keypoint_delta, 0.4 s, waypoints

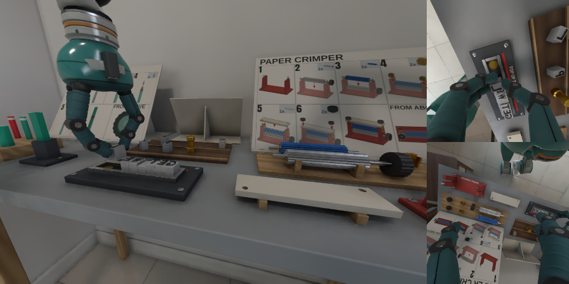R 156 -198 159, 0 100 0, -99 0 -13, 126, tips 0 -75 146, 12 74 147, -12 74 147. L -170 66 235, 0 100 1, 53 -1 85, 11, tips 0 14 145, 12 -8 144, -12 -18 147. Base. Camera 925, 0 26 97, 100 0 0

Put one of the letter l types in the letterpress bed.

R500500500 L500508500494500491506500509t500494498i500500500m500510497 B500500500
